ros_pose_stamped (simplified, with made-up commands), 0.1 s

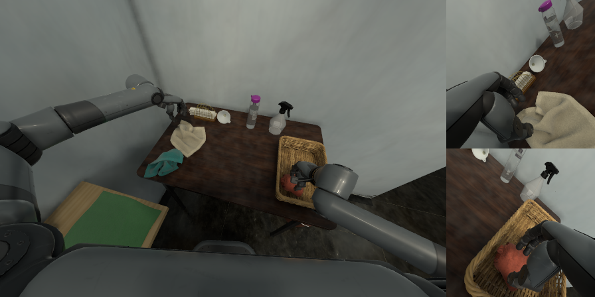R 394 -272 808, -8 1 -100, 98 -16 -8, 44, tips 17 17 124, 26 77 125, 6 77 125, -15 77 121. L 675 246 878, -1 -1 -100, -85 53 0, 42, tips 17 -18 124, 26 -76 125, 6 -76 125, -15 -76 121. Base. Head 3 53. Camera 125 4 1357, 60 3 -80, 5 -100 0
right_pose: {position: {x: 0.3935, y: -0.2725, z: 0.8077}, orientation: {x: -0.763, y: -0.646, z: 0.025, w: 0.029}}
right_gripper: {position: 0.0439}
right_thumb: {thumb_x: 0.0168, thumb_y: 0.0166, thumb_z: 0.1238}
right_index: {index_x: 0.0263, index_y: 0.0772, index_z: 0.1249}
right_middle: {middle_x: 0.0056, middle_y: 0.0768, middle_z: 0.1248}
right_ring: {ring_x: -0.0153, ring_y: 0.0775, ring_z: 0.1212}
left_pose: {position: {x: 0.6748, y: 0.2462, z: 0.8781}, orientation: {x: 0.485, y: -0.875, z: 0.003, w: 0.005}}
left_gripper: {position: 0.0415}
left_thumb: {thumb_x: 0.0166, thumb_y: -0.0180, thumb_z: 0.1235}
left_index: {index_x: 0.0262, index_y: -0.0761, index_z: 0.1249}
left_middle: {middle_x: 0.0056, middle_y: -0.0758, middle_z: 0.1247}
left_ring: {ring_x: -0.0152, ring_y: -0.0759, ring_z: 0.1210}
base: {forward: 0.0000, left: 0.0000, turn_left: 0.000}
head: {pan: 0.049, tilt: 0.921}

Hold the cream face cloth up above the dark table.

right_pose: {position: {x: 0.3973, y: -0.2720, z: 0.8249}, orientation: {x: -0.759, y: -0.649, z: 0.033, w: 0.038}}
right_gripper: {position: 0.0454}
right_thumb: {thumb_x: 0.0168, thumb_y: 0.0157, thumb_z: 0.1238}
right_index: {index_x: 0.0259, index_y: 0.0778, index_z: 0.1248}
right_middle: {middle_x: 0.0056, middle_y: 0.0772, middle_z: 0.1248}
right_ring: {ring_x: -0.0149, ring_y: 0.0782, ring_z: 0.1212}
left_pose: {position: {x: 0.6748, y: 0.2463, z: 0.8784}, orientation: {x: 0.485, y: -0.875, z: 0.003, w: 0.005}}
left_gripper: {position: 0.0417}
left_thumb: {thumb_x: 0.0167, thumb_y: -0.0177, thumb_z: 0.1235}
left_index: {index_x: 0.0260, index_y: -0.0754, index_z: 0.1249}
left_middle: {middle_x: 0.0056, middle_y: -0.0754, middle_z: 0.1246}
left_ring: {ring_x: -0.0151, ring_y: -0.0756, ring_z: 0.1210}
